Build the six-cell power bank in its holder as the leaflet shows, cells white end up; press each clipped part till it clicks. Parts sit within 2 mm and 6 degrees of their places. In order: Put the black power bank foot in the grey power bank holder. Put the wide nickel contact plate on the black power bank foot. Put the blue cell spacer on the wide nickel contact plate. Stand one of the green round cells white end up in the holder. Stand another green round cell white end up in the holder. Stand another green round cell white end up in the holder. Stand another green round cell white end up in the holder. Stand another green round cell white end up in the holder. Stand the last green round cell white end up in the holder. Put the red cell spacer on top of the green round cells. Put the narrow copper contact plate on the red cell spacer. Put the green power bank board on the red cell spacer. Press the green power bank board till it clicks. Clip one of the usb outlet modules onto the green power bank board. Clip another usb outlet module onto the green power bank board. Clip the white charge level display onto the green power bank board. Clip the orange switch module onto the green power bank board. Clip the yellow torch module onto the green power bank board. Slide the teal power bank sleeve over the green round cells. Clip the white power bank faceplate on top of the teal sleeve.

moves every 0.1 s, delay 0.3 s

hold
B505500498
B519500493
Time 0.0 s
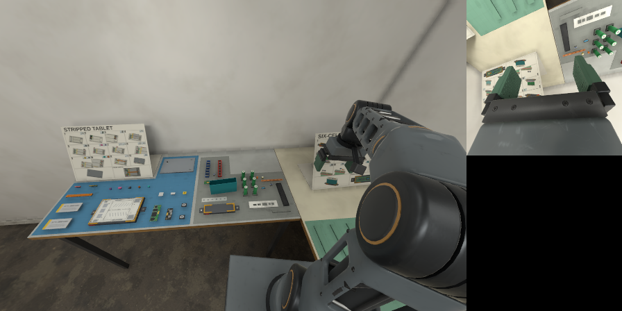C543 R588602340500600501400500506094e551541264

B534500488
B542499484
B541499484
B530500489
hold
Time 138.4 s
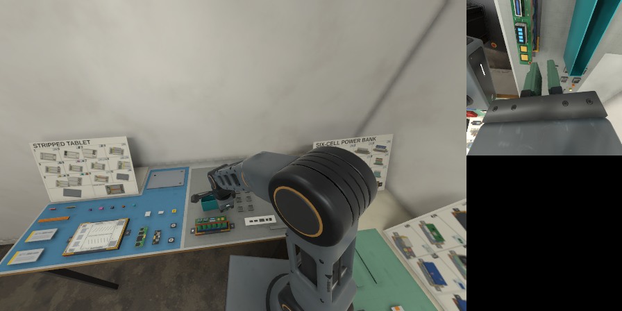C543 R498652335499600500443499582014e531546280

R534513541501465499500
R534515540501465499500
R533518539501466500500
R532521538500467500500
R528523534501471499500
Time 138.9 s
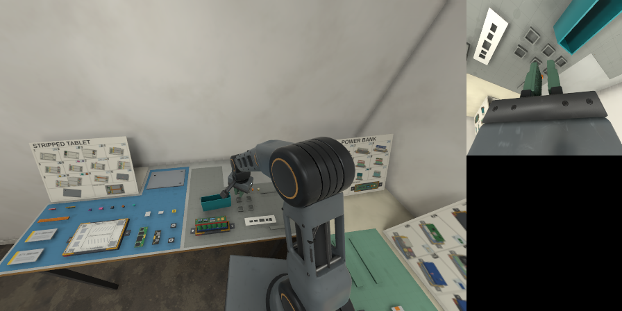C543 R516659357499600500405499532014e534552295

R523522529501476499500
R516518519501484500500
R509513511500491500500
R503507505500496500500
hold
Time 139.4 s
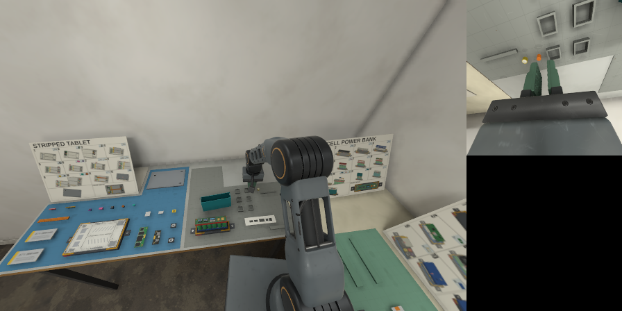C543 R527669371499600500400499491014e538562309

R500500500501500500500
hold
hold
hold
R500503500
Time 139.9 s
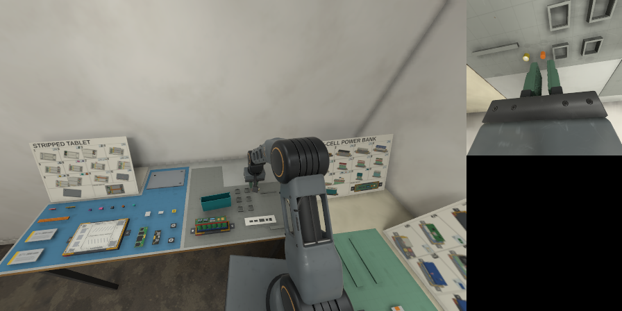C543 R528671372499600501401500487014e538564311

R500507499
R500510499
R500511500
R500510500
R500508500
R500505500
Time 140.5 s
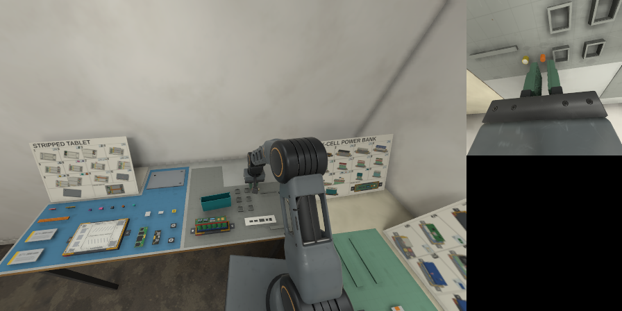C543 R528674372499600501401500487014e538565312

hold
hold
R501499500500500500486
hold
hold
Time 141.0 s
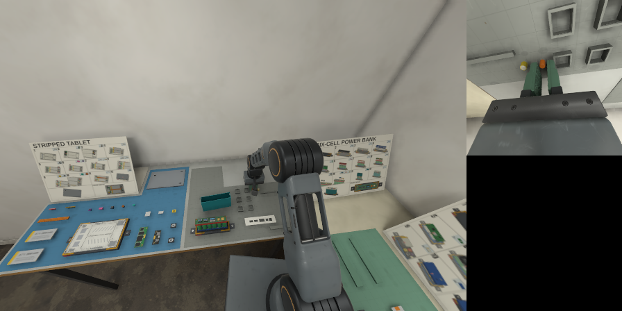C543 R528677372499600501401500487014e538567313

hold
hold
hold
R500502500
hold
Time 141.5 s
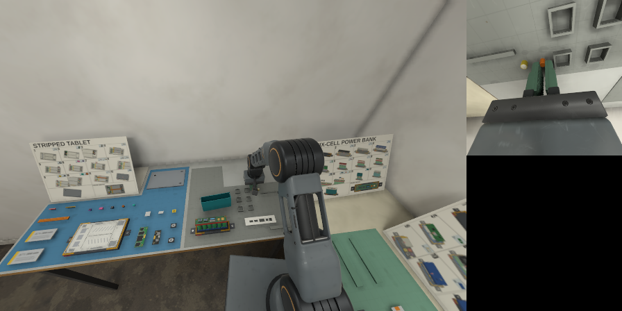C543 R528676372499600501401500487008e538566313

hold
R500497500
R499490498500501500500
R494481492500507500500
R489475484500513500500
R482473475500521500500
R477474468500528500500
R473476464499532500500
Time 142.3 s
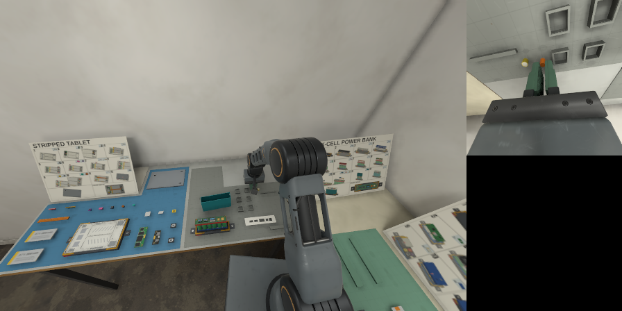C543 R527670370499600501400499494008e537561308

R473479463499532500500
R473482463500533500500
R473484463500533500500
R472486462500533501500
R473488462499533501500
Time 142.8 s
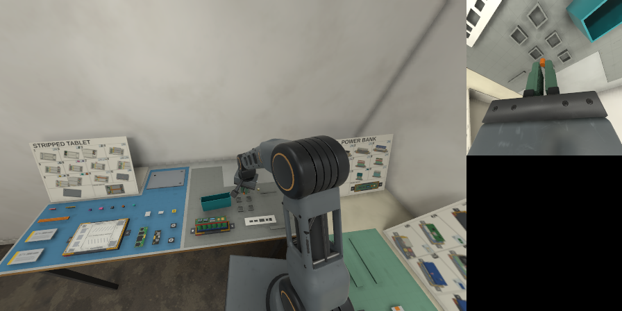C543 R514658352500600501411499545008e534550291

R473490462499533501500
R473492463499533500500
R474496466500530500500
R478498471500526501500
R484500478500519501500
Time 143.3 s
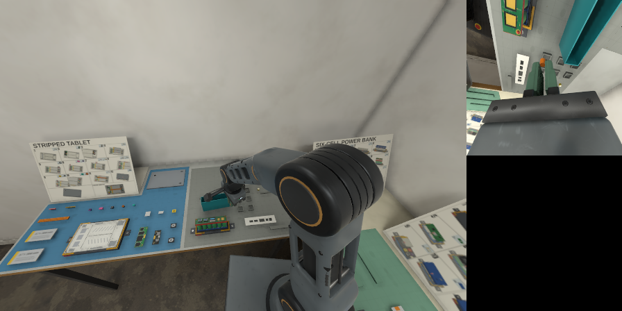C543 R500651332499600501453499588008e533545277

R491501487499511500500
R496501494499505500500
hold
R500500500
hold
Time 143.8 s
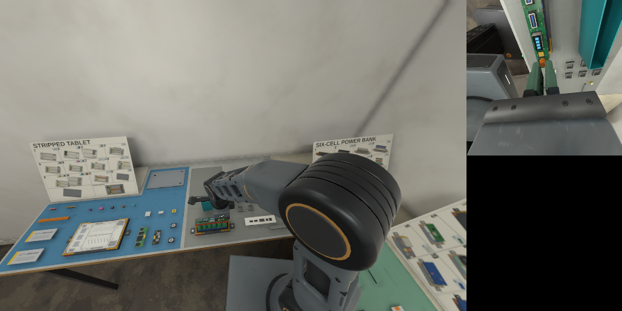C543 R491651320500600501487499599008e532544273

hold
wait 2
R500504500
R500508500
R500509500
R500507500
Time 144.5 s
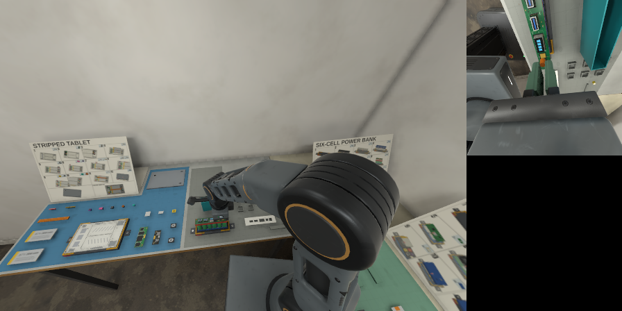C543 R491651320499600501487499599008e532544273

R500506500
R500506500
R501508500
R501509499
hold
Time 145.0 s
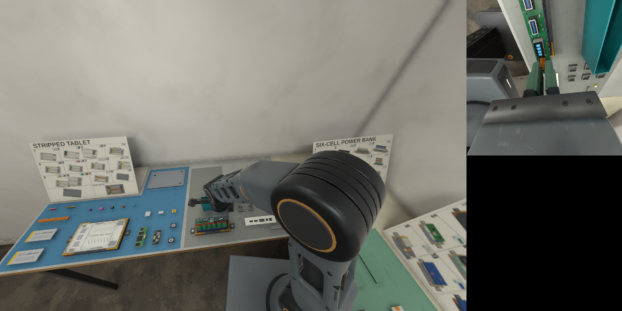C543 R491654320499600501487499599008e530545275

hold
R501503500
R501499500
R501498500
hold
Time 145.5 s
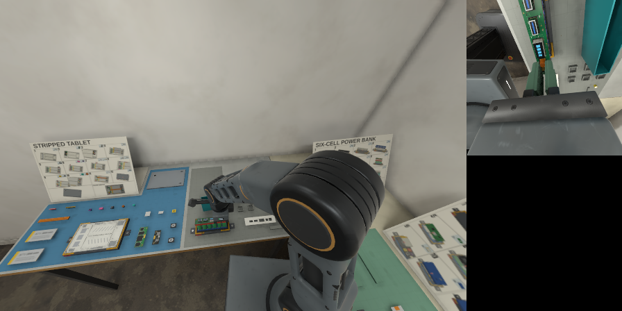C543 R491655320498600501487499599008e531545275

hold
hold
R500500500500500500510
hold
hold
hold
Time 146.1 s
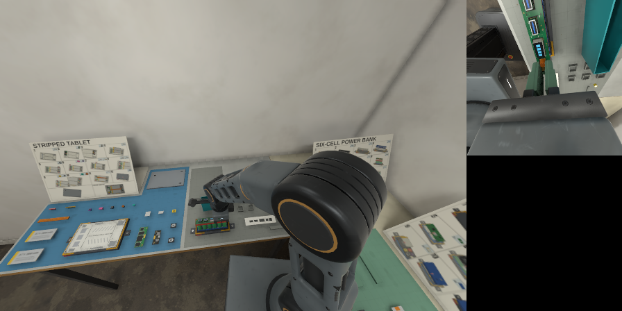C543 R491654320499600501487499599008e531545275

hold
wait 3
R501496502500500500505
R505492505
R514494514
R524499525
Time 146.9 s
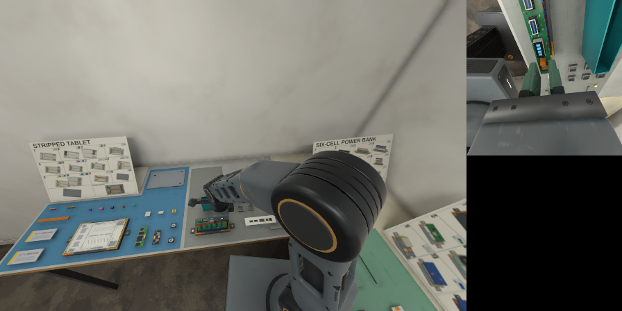C543 R491653320499600501487499599018e531545275

R532505534
R537510538
R538513539
R538515539
R538516539
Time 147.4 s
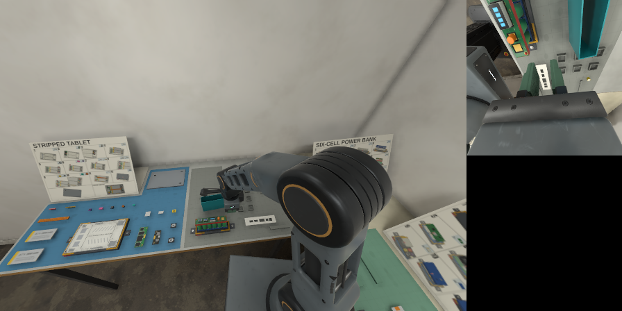C543 R504654334499600500487499599023e534546280

R538517539
R538518540
R537519539
R535519536
R532518533
